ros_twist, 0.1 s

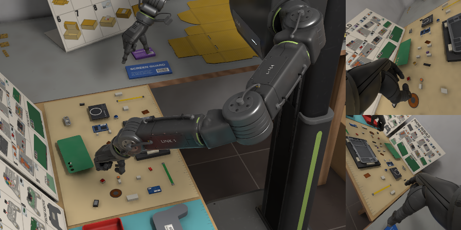R 394 -268 133, 0 0 -100, 93 37 0, 61, tips 13 -11 103, 13 89 104, 5 37 62, -9 34 56, -18 32 50. L 578 167 54, -2 0 -100, -66 75 1, 7, tips 14 -24 90, 15 -50 90, 5 -37 61, -8 -34 55, -18 -33 50. Base. Camera 749 1248 1084, -24 -75 -61, -95 31 0

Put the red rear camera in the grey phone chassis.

right_twist: {linear: {x: 0.001, y: -0.003, z: -0.001}, angular: {x: 0.00, y: 0.00, z: 0.00}}
right_gripper: {position: 0.061}
right_thumb: {thumb_x: 0.000, thumb_y: 0.000, thumb_z: 0.000}
right_index: {index_x: 0.000, index_y: 0.000, index_z: 0.000}
right_middle: {middle_x: 0.000, middle_y: 0.000, middle_z: 0.000}
right_ring: {ring_x: 0.000, ring_y: 0.000, ring_z: 0.000}
right_little: {little_x: 0.000, little_y: 0.000, little_z: 0.000}
left_twist: {linear: {x: 0.050, y: -0.024, z: -0.065}, angular: {x: 0.00, y: 0.00, z: 0.00}}
left_gripper: {position: 0.008}
left_thumb: {thumb_x: 0.000, thumb_y: 0.005, thumb_z: 0.015}
left_index: {index_x: -0.006, index_y: -0.025, index_z: 0.014}
left_middle: {middle_x: 0.000, middle_y: 0.000, middle_z: 0.000}
left_ring: {ring_x: 0.000, ring_y: 0.000, ring_z: 0.000}
left_little: {little_x: 0.000, little_y: 0.000, little_z: 0.000}
cmd_vel: {linear: {x: 0.000, y: 0.000}, angular: {z: 0.00}}
